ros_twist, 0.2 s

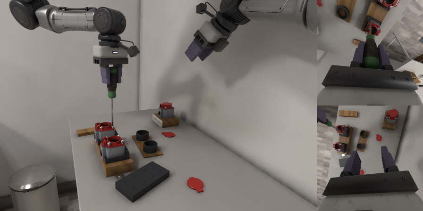R 294 -175 346, 29 60 -74, 91 -42 1, 50. L 199 76 255, 0 0 -100, -86 50 0, 29. Base. Camera -353 -271 372, 91 30 -30, 33 -94 4

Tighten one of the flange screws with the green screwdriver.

right_twist: {linear: {x: 0.000, y: 0.000, z: 0.000}, angular: {x: 0.00, y: 0.00, z: 0.00}}
right_gripper: {position: 0.050}
left_twist: {linear: {x: -0.002, y: -0.004, z: -0.001}, angular: {x: -0.01, y: -0.04, z: -2.25}}
left_gripper: {position: 0.000}
cmd_vel: {linear: {x: 0.000, y: 0.000}, angular: {z: 0.00}}
